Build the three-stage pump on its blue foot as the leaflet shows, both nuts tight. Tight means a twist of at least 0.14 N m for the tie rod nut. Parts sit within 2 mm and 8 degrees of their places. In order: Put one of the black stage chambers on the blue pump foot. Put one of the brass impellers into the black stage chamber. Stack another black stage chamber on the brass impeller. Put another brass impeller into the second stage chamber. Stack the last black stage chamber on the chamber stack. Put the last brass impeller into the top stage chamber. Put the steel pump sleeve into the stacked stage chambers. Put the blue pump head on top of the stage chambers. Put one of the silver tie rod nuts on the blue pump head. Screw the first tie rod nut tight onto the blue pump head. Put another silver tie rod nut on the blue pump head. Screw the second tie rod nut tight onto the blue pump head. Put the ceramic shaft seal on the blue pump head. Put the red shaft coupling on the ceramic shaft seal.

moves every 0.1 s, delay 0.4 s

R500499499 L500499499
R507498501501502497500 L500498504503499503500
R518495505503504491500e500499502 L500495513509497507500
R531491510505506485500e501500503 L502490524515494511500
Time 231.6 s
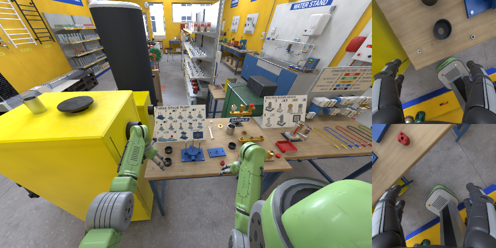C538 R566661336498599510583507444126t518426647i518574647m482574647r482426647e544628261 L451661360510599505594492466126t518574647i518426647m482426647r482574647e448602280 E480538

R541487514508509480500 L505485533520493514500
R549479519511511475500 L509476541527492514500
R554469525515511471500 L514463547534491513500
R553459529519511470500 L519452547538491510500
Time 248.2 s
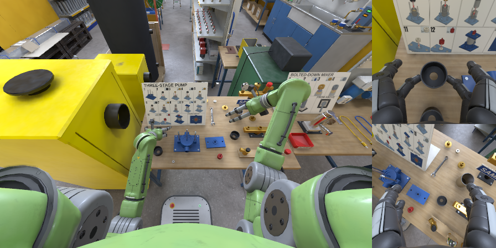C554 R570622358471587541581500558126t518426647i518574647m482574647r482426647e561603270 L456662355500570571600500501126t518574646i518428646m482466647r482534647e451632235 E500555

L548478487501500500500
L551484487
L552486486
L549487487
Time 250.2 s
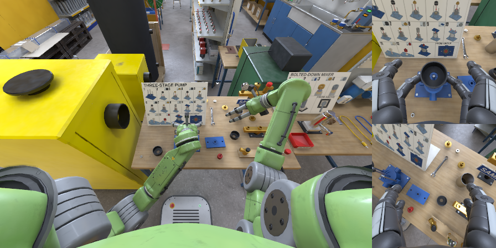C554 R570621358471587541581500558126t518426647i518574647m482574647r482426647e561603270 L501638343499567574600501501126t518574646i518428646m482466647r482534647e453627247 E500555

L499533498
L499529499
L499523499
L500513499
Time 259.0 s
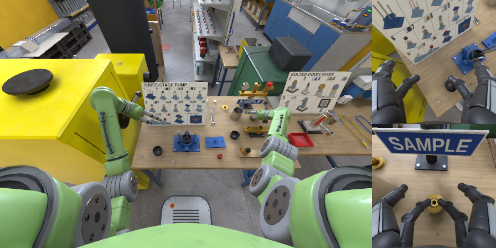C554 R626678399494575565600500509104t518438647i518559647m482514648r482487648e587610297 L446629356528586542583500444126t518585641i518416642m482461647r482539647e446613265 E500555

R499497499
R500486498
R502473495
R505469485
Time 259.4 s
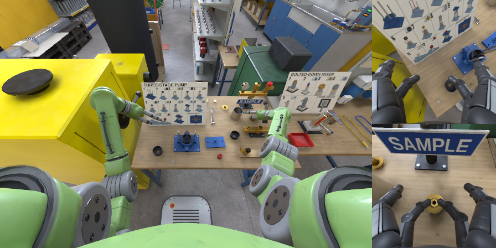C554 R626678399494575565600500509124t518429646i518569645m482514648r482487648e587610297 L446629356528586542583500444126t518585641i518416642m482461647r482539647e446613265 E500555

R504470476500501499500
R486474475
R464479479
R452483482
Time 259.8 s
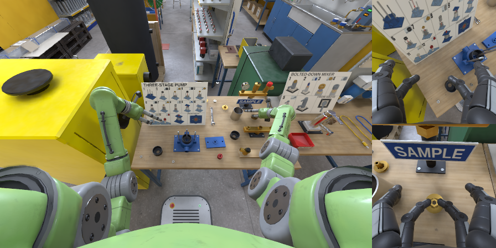C554 R627672398494575565600500509126t518428646i518570645m482514648r482487648e586610295 L446629356528586542583500444126t518585641i518416642m482461647r482539647e445613264 E500555

R449485483500500501500
R449486482
R450487482
R451487482500500501500e475507476
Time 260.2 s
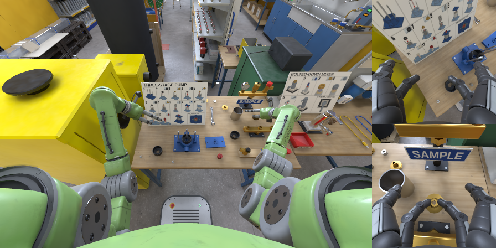C554 R618661388496575566600499508126t518428646i518570645m482514648r482487648e578614285 L446629356528586542583500444126t518585641i518416642m482461647r482539647e445613265 E500555

R451487482e477507476
R450486483
R450487484500500500500
R450487484
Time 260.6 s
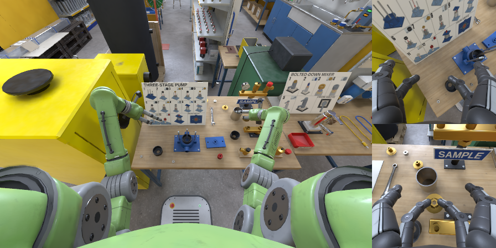C554 R598655380496575566600499507126t518428646i518570645m482514648r482487648e566618273 L446629356528586541583500444126t518585641i518416642m482461647r482539647e446613265 E500555

R450487484499500501500
R450486483
R450487483
R450487482500500500500
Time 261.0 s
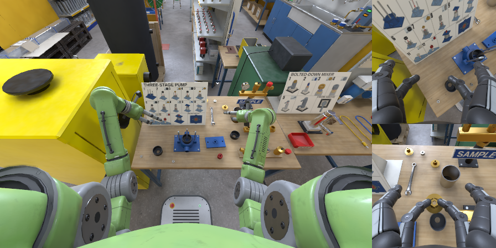C554 R577649373497575566600499506126t518428646i518570645m482514648r482487648e556620262 L446629356528586542583500444126t518585641i518416642m482461647r482539647e446613265 E500555

R450486481
R450486481500500501500
R449487481
R449487481
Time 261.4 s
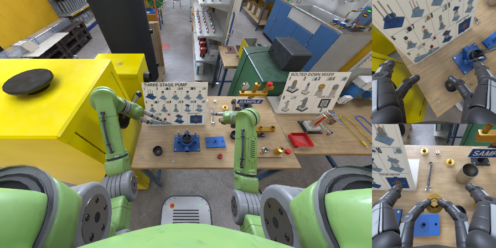C554 R556643366497575566600499505126t518428646i518570645m482514648r482487648e551619253 L446629356528586542583500444126t518585641i518416642m482461647r482539647e446613265 E500555

R450486481
R451487480
R452487479500500501500
R454488480
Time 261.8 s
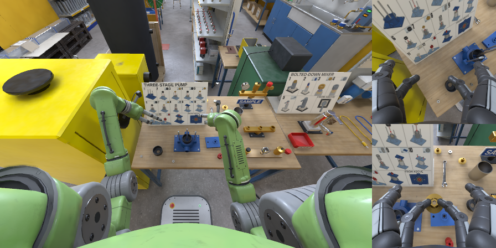C554 R534638358497575566600499505126t518428646i518570645m482514648r482487648e550617246 L446629356528586542583500444126t518585641i518416642m482461647r482539647e446613265 E500555

R459489482
R469494486499500500500
R479498491
R490500496
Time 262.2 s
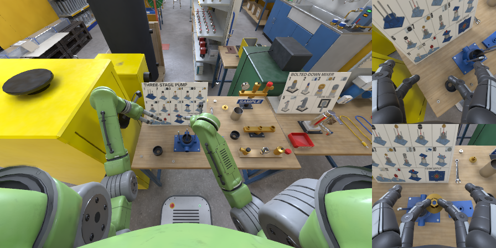C554 R513632349497575566600500504126t518428646i518570645m482514648r482487648e550615246 L446629356528586542583500444126t518585641i518416642m482461647r482539647e446613265 E500555

hold
hold
hold
hold
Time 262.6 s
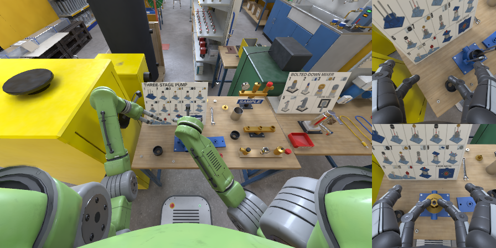C554 R501630345498575566600499504126t518428646i518570645m482514648r482487648e548613249 L447629356528586542583500444126t518585641i518416642m482461647r482539647e446613265 E500555

hold
hold
hold
hold
R501499499
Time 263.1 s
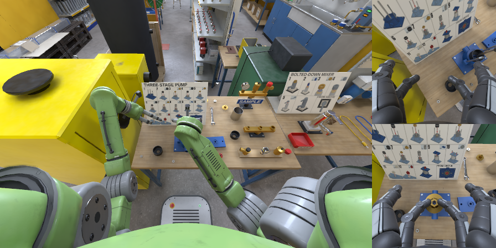C554 R501630345497576565600500504126t518428646i518570645m482514648r482487648e547613249 L446629356528586542583500444126t518585641i518416642m482461647r482539647e446613265 E500555

R502500499
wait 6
R501502502
R501504504499500501500e497504504
R501506503
R500507501
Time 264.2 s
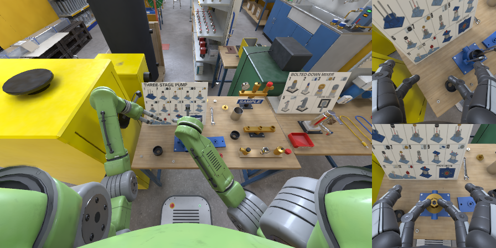C554 R501630345497576565600500504126t518428646i518570645m482514648r482487648e548613248 L446629356528586542583500444126t518585641i518416642m482461647r482539647e446613265 E500555

R500506499
R501507498
R501511498
R500516499
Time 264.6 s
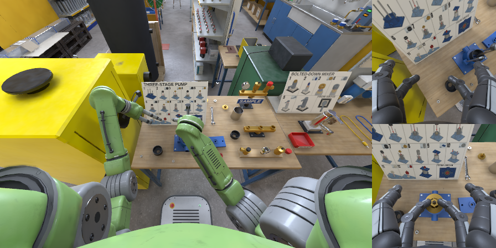C554 R502631346497576565600501504126t518428646i518570645m482514648r482487648e547614249 L446629356528586542583500444126t518585641i518416642m482461647r482539647e446613265 E500555

R500522499
R500526499
R500529499
R500529499
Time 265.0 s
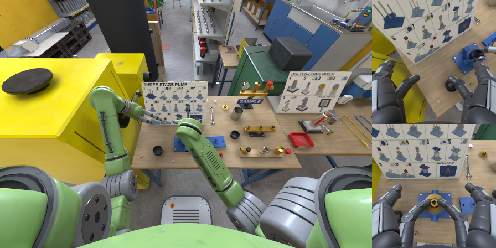C554 R501635346497576565600501504126t518428646i518570645m482514648r482487648e548615249 L446629356528586542583500444126t518585641i518416642m482461647r482539647e446613265 E500555

R500528498
R500527498
R500523499
R500518499
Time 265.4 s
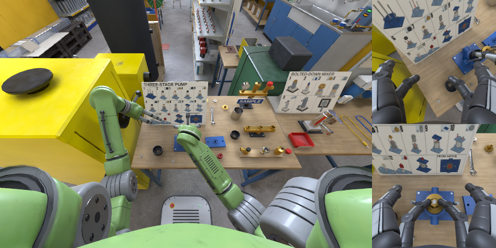C554 R501648346497576564600500504126t518428646i518570645m482514648r482487648e549618247 L446629356528586542583500444126t518585641i518416642m482461647r482539647e446613265 E500555

R500512499
R500508498
R500504498
Rt500493498i500504500m500492497r500505498
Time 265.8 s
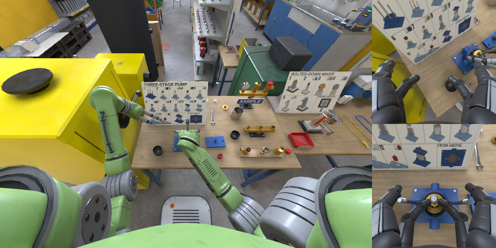C554 R501659346497576565600500504126t518428646i518570645m482514648r482487648e550621245 L446629356528586542583500444126t518585641i518416642m482461647r482539647e446613265 E500555

R500500499i500503500m500488496r500508497
Rt500493498i500503500m500486494r500510495
Rt500493497i500503499m500493496r500503497
Rt500493497i500503499m500497497r500500498
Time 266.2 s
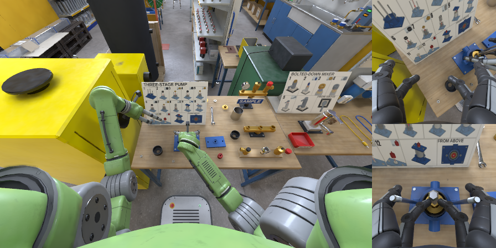C554 R501662346497576565600501504126t518428646i518571645m482514648r482487648e550622245 L446629356528586542583500444126t518585641i518416642m482461647r482539647e446613265 E500555

Rt500493497i500504499m500501498r500497499
Rt500494497m500503500r500496500
Rm500505501r500494501
Rt500499499i500501500m500506502r500498501
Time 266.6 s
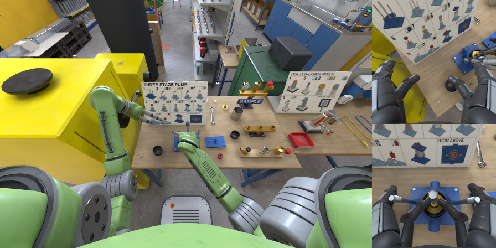C554 R501663346497576565600500504126t518419644i518575645m482514648r482487647e550622245 L446629356528586542583500444126t518585641i518416642m482461647r482539647e446613265 E500555

Rm500502502r500500502
Ri500501500m500500501r500503501
Ri500501500m500498501r500505501
Ri500501500m500497501r500504501
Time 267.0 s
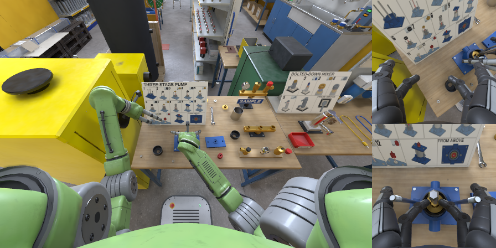C554 R501662346497576565600501504126t518411640i518580643m482518647r482482647e551622245 L446629356528586542583500444126t518585641i518416642m482461647r482539647e446613266 E500555

Ri500502500r500501500
Ri500502499m500498500r500498499e498505502
Ri500502499m500500499
Rm500501499r500498500
Re498504502
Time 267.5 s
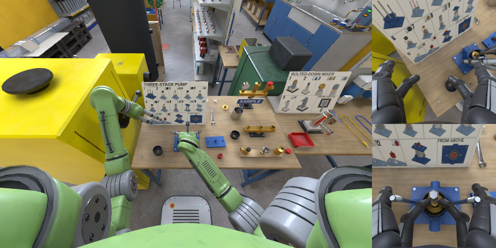C554 R501662346497576565600501504126t518411640i518583643m482518648r482485648e550622245 L446629356528586542583500444126t518585641i518416642m482461647r482539647e446613266 E500555

Ri500498500
R500495499i500497501m500501500
R501489498i500496501
R501485497i500498501
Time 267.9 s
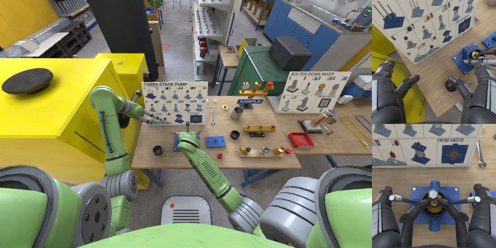C554 R501663346497576565600501504126t518411639i518586641m482516649r482485648e550623245 L446629356528586542583500444126t518585641i518416642m482461647r482539647e446613266 E500555

R501485497i500501500m500501499r500499499
R500490498m500502499
R500495499m500502499
hold
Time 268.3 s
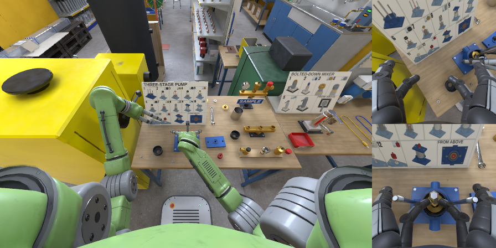C554 R501660346497576565600501504126t518411640i518583642m482517648r482484648e550623245 L446629356528586542583500444126t518585641i518416642m482461647r482539647e446613265 E500555

hold
R501492487500493500500t500517507i500487505m500521500r500479500
R504486475500487500500t500523507i500481505m500525499r500473499
R515485466500491500500t500524505i500480504m500522499r500476499
